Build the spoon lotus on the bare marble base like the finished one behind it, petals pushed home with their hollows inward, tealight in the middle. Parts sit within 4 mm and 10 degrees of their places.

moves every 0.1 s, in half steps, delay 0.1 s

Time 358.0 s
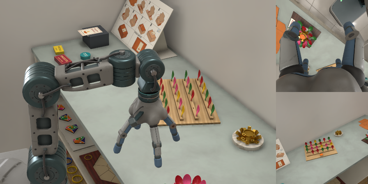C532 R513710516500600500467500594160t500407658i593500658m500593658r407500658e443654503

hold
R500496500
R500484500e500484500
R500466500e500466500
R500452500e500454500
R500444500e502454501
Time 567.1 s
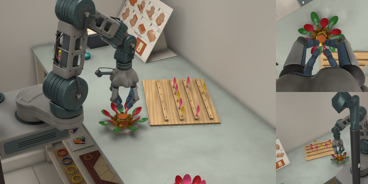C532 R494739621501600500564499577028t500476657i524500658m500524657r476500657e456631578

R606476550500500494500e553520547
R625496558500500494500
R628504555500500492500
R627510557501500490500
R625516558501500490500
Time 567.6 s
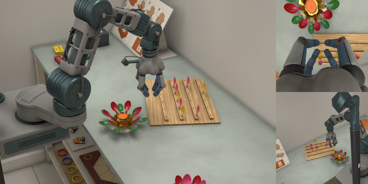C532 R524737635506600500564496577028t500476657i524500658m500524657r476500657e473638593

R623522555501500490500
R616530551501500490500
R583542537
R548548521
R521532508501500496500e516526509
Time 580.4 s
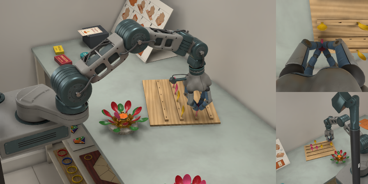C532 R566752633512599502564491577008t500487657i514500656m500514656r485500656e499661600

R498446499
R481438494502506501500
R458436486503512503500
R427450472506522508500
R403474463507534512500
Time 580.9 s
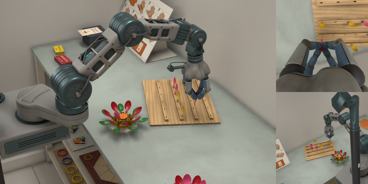C532 R561737631511599503568490573008t500487656i514500656m500514656r485500656e491651594

R388492456508544515500t500502499i496500498m500495498r504500498e433458438
R384498455509548517500t500503499m500494498r505500498
R382502455510552522500t500503498i495500497m500494497r506500497
R383504457508554523500
R383508457506552523500
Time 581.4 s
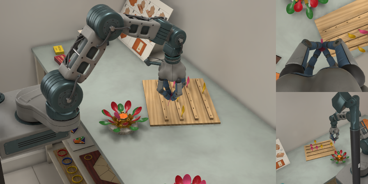C532 R532735620499600508592497539007t500488656i514500656m500514656r486500656e474640579

R383512457504550522500i496500498r505500498
R387520458503544520500
R398528465501536517500
R427536480502524513500
R460540494502512509500
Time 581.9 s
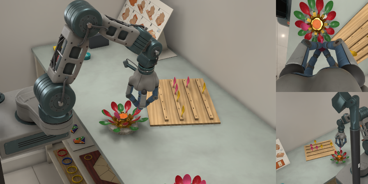C532 R503740610488598513599512501007t500488656i514500655m500514656r486500656e461635570

R485528502t500501500i497500499m500496498r504500498
R495512503i498500500m500497499r503500499
R498502499500500500500
R500500500i498500499
R502500501
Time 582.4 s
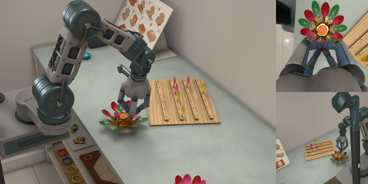C532 R500744610486598514599514498008t500488656i514500656m500514656r486500656e462635571

hold
hold
R499502502500498494500
R499504504499498489500
R496506505498498491500
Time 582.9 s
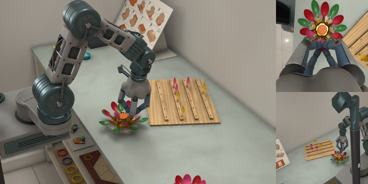C532 R500745610489598514599511499008t500488656i514500656m500514656r485500656e460635571

R496506505
R499506502
R499506502
R500506500
R500508500
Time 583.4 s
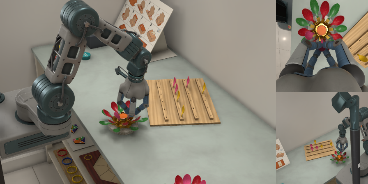C532 R500746611491599513600509499008t500488656i514500656m500514656r485500656e461635571

R500508500
R498506501
R498504501
hold
Ri497500499m500496498r504500498
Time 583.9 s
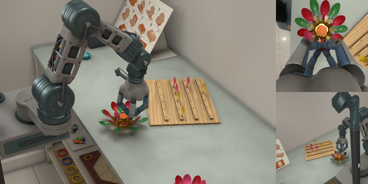C532 R499748611491599513600509499007t500488656i514500656m500514656r486500656e461635572

Rt500502499m500495498r505500498
Ri495500498m500494497r506500497
R499502502t500506497i490500495m500489494r511500494
R501502502499498502500t500508495i487500492m500486492r514500492
R501504502t500508495i487500492m500485492r514500492
R499506502
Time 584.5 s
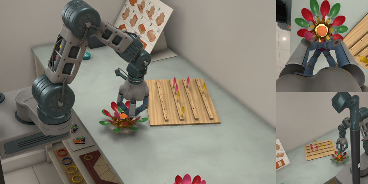C532 R499748611490599513600510500005t500489655i512500655m500513656r487500655e462636572

R498508501t500508496i487500493m500485492r515500492
R497512503t500510495i485500491m500483490r517500490
R499516504t500511494i483500490m500481488r519500489e505512504
R499516504t500512493i482500489m500480487r520500488
R498514501500500500500
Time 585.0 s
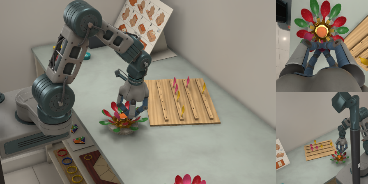C532 R499750612490599513599510500004t500489655i512500655m500512655r487500655e463637573

hold
hold
Rt500509495i486500492m500485491r515500491
R500508500t500503499i495500498m500495498r505500498
Rt500499500i501500500m500501500r499500500
R500506500t500497500i503500500m500502500r498500500
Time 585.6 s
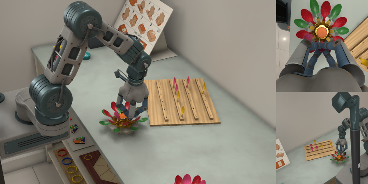C532 R499750612490599513599510500005t500489655i512500655m500513655r487500655e463637573

hold
R500502500
R501494498
R502486499
R503474497
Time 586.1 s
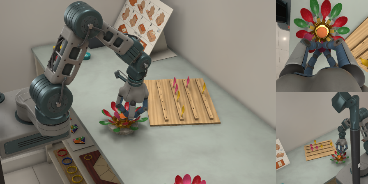C532 R499750612490599513599510500010t500486655i515500655m500515656r484500656e462637573

R507460498t500494501i505500501m500504500r495500500
R516442511501496498500t500491502i507500502m500507501r493500501
R530434532499490498500i507500502
R552450565498478493500m500505502r496500502
R572476596497466489500i503500501
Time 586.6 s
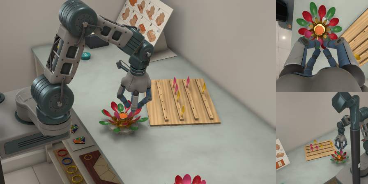C532 R504737616491599512600508505024t500478657i521500656m500521656r478500656e461635573

R581496614496458484500m500502501r499500501
R580502616494454484500
R579506613493450481500t500499501
R581510614493448481500e556546598
R580512616492450483500e552552599
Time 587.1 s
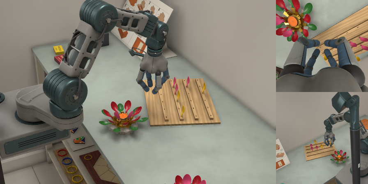C532 R524736644500600506590497544027t500477657i523500657m500523658r477500657e477643597

R581516614492452483500
R580522611492458485500
R574530603493464488500
R555540575495476490500
R536546542498486493500
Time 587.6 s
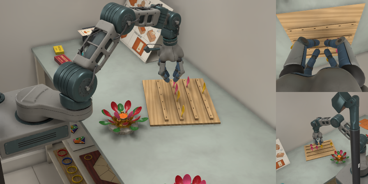C532 R544741672509600502567492574028t500476658i523500657m500523658r477500657e490658623

R516532515
hold
hold
hold
hold
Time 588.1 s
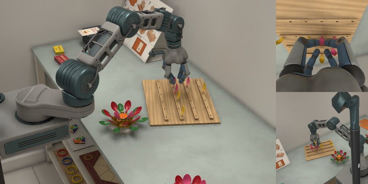C532 R547747675512599502564491577028t500476658i523500657m500523658r477500657e491661625

hold
hold
R501500498
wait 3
R502514499
R504528499
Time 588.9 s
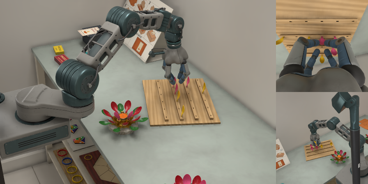C532 R547747675512599502564491577028t500476658i523500657m500523658r477500657e491661625

R504536499
R504534501t500506500i496500501m500495500r505500500
R502526499
R502518499t500506499i496500500m500495500r505500500
R500508500t500502500i497500500
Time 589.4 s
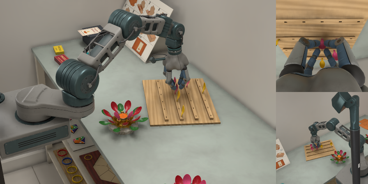C532 R548755675512599501564491577019t500481658i520500658m500520658r481500658e493664626

R499504502t500504499i494500498m500495498r505500498
Rt500506497i491500496m500492496r508500496
Rt500506497i492500496m500492496r508500496
Rt500503499i497500499m500496499r503500499
Rm500497499
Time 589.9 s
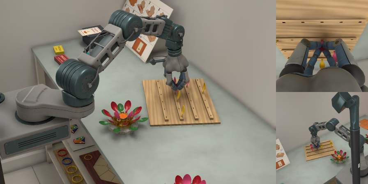C532 R548756675512599502564491577010t500486656i513500655m500515656r486500656e493664627

R498498499
R496496499m500496498r503500499
R494492498i498500499
R496486499t500502499e494498492
R498474499r503500498
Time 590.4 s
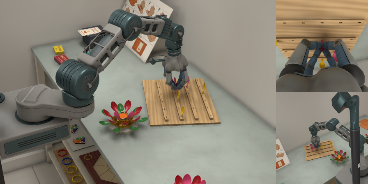C532 R547755675512599502564491577010t500486657i514500656m500515656r486500656e492664626

R500464500m500496498
R499452502r504500498
R497446497m500495498
R485436481499496502500i497500499
R466432461496494505500t500503499
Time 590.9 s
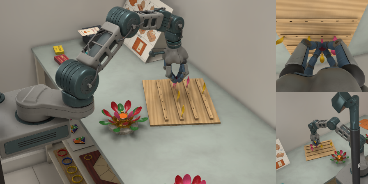C532 R546743675512599502563491577009t500486657i514500656m500515656r486500656e490658623

R443450433495488511500i497500498r504500498
R422476410494484515500t500503498m500494497r505500498
R414494397492480519500i497500498
R410502396493476523500e464468418
R411508399493476525500e468476426
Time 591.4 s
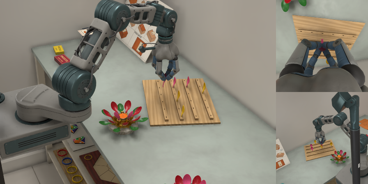C532 R529735654501600498553501585009t500487656i513500656m500514656r487500656e480646604

R412512397493476523500e467476434
R413518399496478522500e465476435
R417526408496482520500e468484445
R436538433498488514500
R461546463498494508500
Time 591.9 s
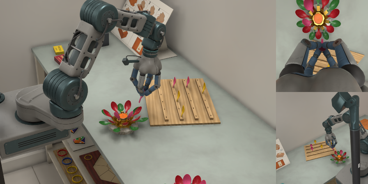C532 R507739629485599492535513593009t500487656i513500656m500514656r487500656e471640589

R482534484
hold
R499500498499500502500
hold
hold
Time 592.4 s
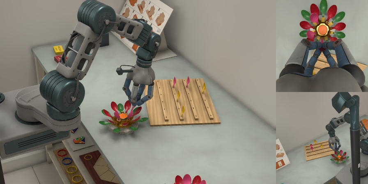C532 R503744625483598491533514593009t500487656i513500656m500514656r487500656e472641589

R498502499503502497500
R496504499506504493500
R496506499
R496508499
R498508499502500501500
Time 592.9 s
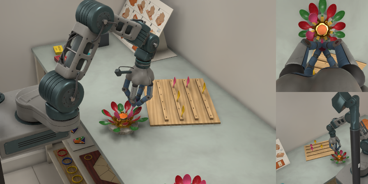C532 R503745625485599494535511593009t500487656i513500656m500514656r487500656e470640588

R498506499
R498506499
R500508500
R500508500
R499506498
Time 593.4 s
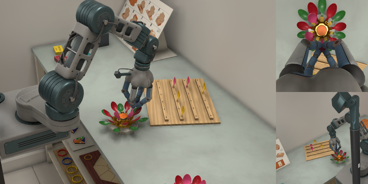C532 R503747625485599495535510593008t500487656i513500655m500514656r487500656e471641588

Rt500502499i498501499m499494497r505501497
hold
Rt500502499i496500498m500495498r504500498
hold
hold
R498504499498500499500t500506497i490500495m500489494r511500494
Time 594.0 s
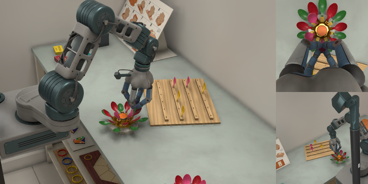C532 R502748625485599495535510593008t500487655i513500655m500514656r486500656e471641588

R498506499498500501500t500512494i483500490m500481489r518500489
R498508499t500513493i481500488m500479487r520500487
R500508500i481500488r520500488
R498512499
R496516499
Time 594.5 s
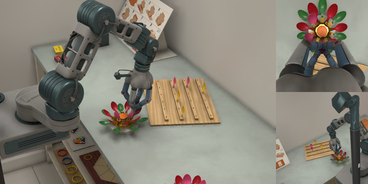C532 R502749625484599494535511593005t500489655i511500654m500513655r488500655e471641589

R496520499
R497520497
R496518499
hold
hold
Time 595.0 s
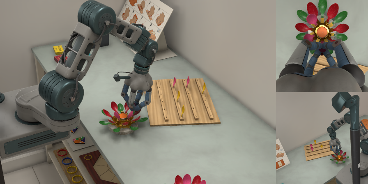C532 R501751625484599494535512593005t500489655i511500654m500513655r488500655e472642589

R498510499t500508496i487500493m500484491r514500492
Rt500503499i495500498m500495498r505500498
R498508499t500499500i501500500m500501500r499500500
Rt500498500i502500500m500502500r498500500
R498506499t500498500
hold
R502494501
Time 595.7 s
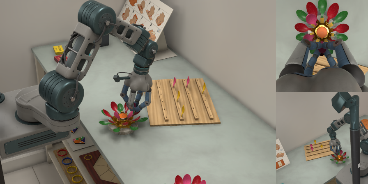C532 R501751625484599494535512593010t500488655i512500654m500516656r485500656e472642589

R502486501
R506474502m500499499r502500499
R509462505500502500500t500494500i505500500m500503499r497500499
R518444518t500491501i508500502m500506500r494500500
R527434535499504498500t500491502i509500503m500506502r493500502
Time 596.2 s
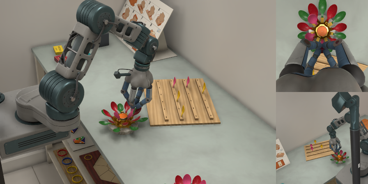C532 R503745626484599494536511593014t500484655i515500654m500517655r484500655e470640588

R547448568500508492500r495500502
R563474596501512488500m500503502r497500502
R571494611502514486500t500499501r498500501
R573502613503516484500m500501500e541540579
R573504613503518482500
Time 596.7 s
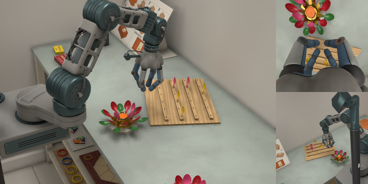C532 R517736647492600496545507589027t500477657i522500657m500523658r478500657e478644602

R573508613503520482500i501500500
R572512615505520483500
R573516613506518481500
R572520609505516483500
R568528602504512487500
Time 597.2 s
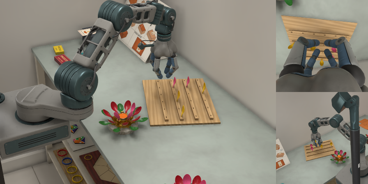C532 R536738676506600500559497580028t500477657i523500657m500523657r477500657e487657627

R551540574503508490500
R530546538502506492500
R515532513
hold
hold
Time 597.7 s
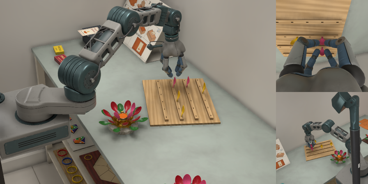C532 R545747690511599501564492577028t500477657i523500657m500523657r477500657e491665637

hold
hold
R502516499e502512494
R502530499502500499500
R504536499
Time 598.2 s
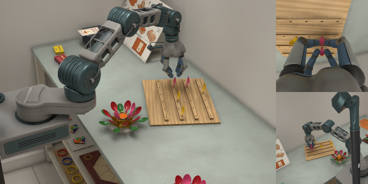C532 R545749690512599501564492577028t500477657i523500657m500523657r477500657e492667637

R504532499t500505500i496500500m500495500r504500500
R504524501
R502518501t500505500i496500500r504500500
R500510500t500505500i496500500m500495500r504500500
Rt500503500i496500500r504500500
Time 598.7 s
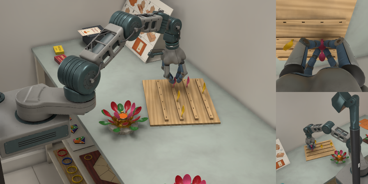C532 R546755690512599502564491577018t500482658i520500657m500519657r481500657e493670637

Rt500503498i496500498m500495498r504500498
Rt500501500i498500500m500499500r502500500
Rt500503499i497500498m500496498r503500498
Rt500505498i493500497m500493497r507500497
hold
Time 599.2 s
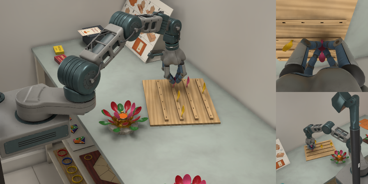C532 R546756690512599502564491577010t500486657i516500656m500515657r485500656e493670637

R498498499
R496492499m500494497
R496484499t500503499
R498474499
R498464501
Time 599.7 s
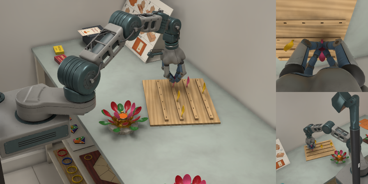C532 R546753690512599502564491577007t500487656i514500656m500514656r486500656e492668636

R498454501
R497444497499498502500
R483434480498490501500
R463430462494478500500
R433446438489458503500e454440443
